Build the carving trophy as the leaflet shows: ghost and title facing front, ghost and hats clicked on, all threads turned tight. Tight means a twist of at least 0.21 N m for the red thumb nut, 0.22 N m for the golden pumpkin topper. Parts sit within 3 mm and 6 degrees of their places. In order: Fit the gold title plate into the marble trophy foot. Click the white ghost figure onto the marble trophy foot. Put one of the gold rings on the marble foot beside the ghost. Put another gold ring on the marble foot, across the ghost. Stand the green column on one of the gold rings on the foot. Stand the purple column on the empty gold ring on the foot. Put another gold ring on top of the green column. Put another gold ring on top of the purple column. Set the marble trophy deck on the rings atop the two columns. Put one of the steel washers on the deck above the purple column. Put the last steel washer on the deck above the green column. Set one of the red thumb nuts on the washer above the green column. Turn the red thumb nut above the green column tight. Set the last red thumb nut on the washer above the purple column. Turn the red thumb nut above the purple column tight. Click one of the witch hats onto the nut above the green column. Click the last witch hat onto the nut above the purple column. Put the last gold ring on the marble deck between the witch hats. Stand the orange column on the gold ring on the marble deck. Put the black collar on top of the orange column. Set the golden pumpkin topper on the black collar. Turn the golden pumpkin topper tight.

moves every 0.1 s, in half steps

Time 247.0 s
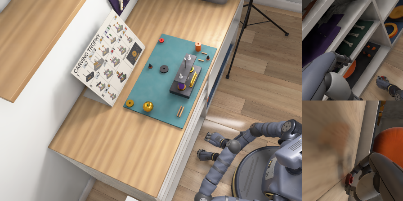C562 R523999404473561574406500467009t515530624i515565626m506544569r490540561l479540555e614949413 L542903380500600500564500423096t515512623i521394624m504394625r487393622l472396602e514879297

hold
R504496502i503482494m500500497r500501497l500501498
R506488504
R506482506494502498500t501513497i501485496m500500497l500501498
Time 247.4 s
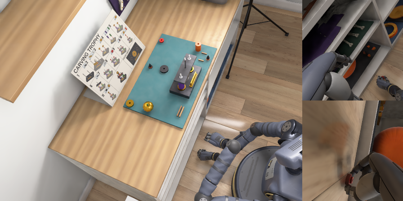C562 R524999404474562574406500467009t515530624i516564626m506544566r490541558l479540553e614949414 L542903380500600500564500423096t515512623i521394624m504394625r487393622l472396602e514879297

R505482510486504495500t501508498i500491497r500501498
R509482515477506492500t501506498i500492498m500501498l500501499e511482541
R513482519473506492500i501493498m500501500r499501500l500501500
R514482521471506492500t501508498i501492498
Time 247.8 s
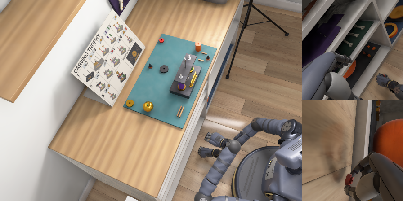C562 R526999407479573565405500470011t515528624i515564625m506544563r490542556l478541551e617946422 L542903380500600500564500423096t515512623i521394624m504394625r487393622l472396602e514879297

R516484521469508490500
R518484523469508490500
R520484526469508492500
R524486528469508492500
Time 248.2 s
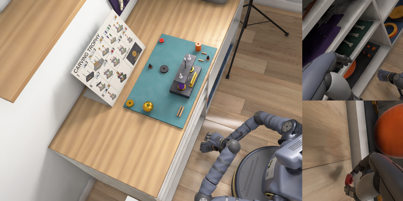C562 R530999411488587547403500476011t515528624i515564625m506545564r490542557l478542552e622941432 L542903380500600500564500423096t515512623i521394624m504394625r487393622l472396602e514879297

R524488530470508494500
R524490532470506494500
R526490532468506494500
R526490530468508494500t500510498i501491498r500501499
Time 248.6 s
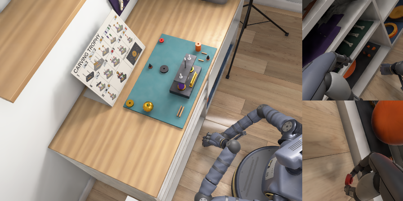C562 R536999417495596527402500480011t515528624i515564625m506545564r490542557l478542552e627935441 L542903380500600500564500423096t515512623i521394624m504394625r487393622l472396602e514879297

R528494530468508494500t500509498
R528494532468508494500
R528496532468508494500
R526496530468508496500e501452534
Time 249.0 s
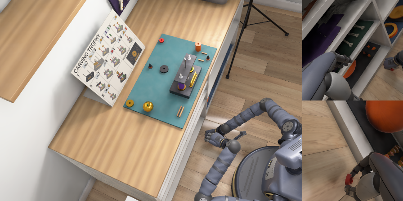C562 R542999422500600504401500486011t515529624i515565626m506545564r490543556l478542552e631927448 L542903380500600500564500423096t515512623i521394624m504394625r487393622l472396602e514879297

R526498528468506496500
R518500521474504498500t501508498
R511500515482504499500t501510498i502489497m500500499
R511500509486504497500t501508498i502491497
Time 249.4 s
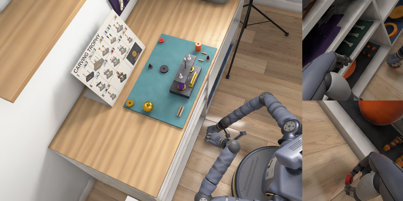C562 R546999426501599486401500490011t515529624i515565626m506545564r490543556l478542552e629918453 L542903380500600500564500423096t515512623i521394624m504394625r487393622l472396602e514879297

R512500507486502497500
R509502513486504497500i501492498m500500501e479474508
R509502519484508499500e518512499
R515504517480506498500e551544488
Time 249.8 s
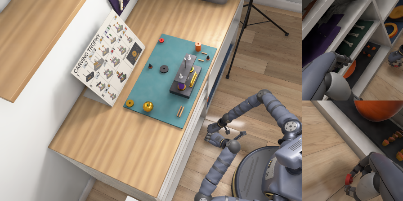C562 R548999429502597475400500494011t515529624i515565625m506544564r490543556l478542552e627914455 L542903380500600500564500423096t515512623i521394624m504394625r487393622l472396602e514879297

R517504517476504498500
R515504519472506500500
R515508519468508500500
R515512517468508500500
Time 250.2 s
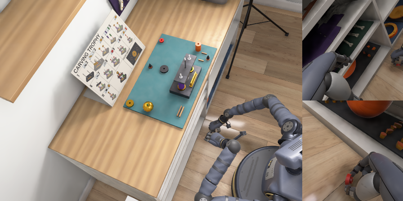C562 R552999432501590456400501498011t515529624i515565626m507544564r490543556l478542552e636925450 L542903380500600500564500423096t515512623i521394624m504394625r487393622l472396602e514879297

R511512513470506500500
R507514509476506500500
R504514506484504501500
R502508502492502501500
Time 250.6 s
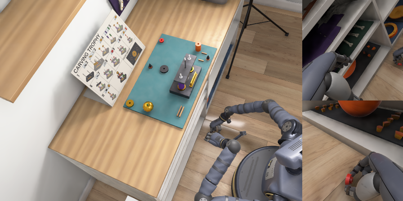C562 R553999434499581441400500502011t515529624i515565626m507544564r490543556l478542552e635931445 L542903380500600500564500423096t515512623i521394624m504394625r487393622l472396602e514879297

hold
hold
hold
hold
R500514500
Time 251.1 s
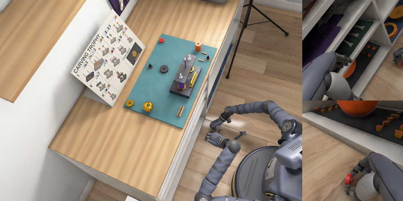C562 R553999434498580440400500503011t515529624i515565626m507544564r490543556l478542552e635932444 L542903380500600500564500423096t515512623i521394624m504394625r487393622l472396602e514879297

R500526500
R500526498
R500518500
hold
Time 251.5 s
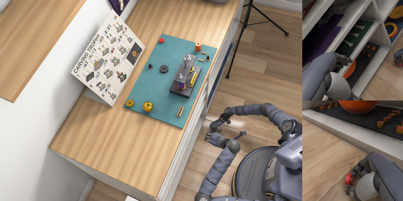C562 R553999434498580440400500502011t515529624i515565626m507544564r490543556l478542552e632935441 L542903380500600500564500423096t515512623i521394624m504394625r487393622l472396602e514879297

hold
hold
hold
R500502500t501506499i501493499
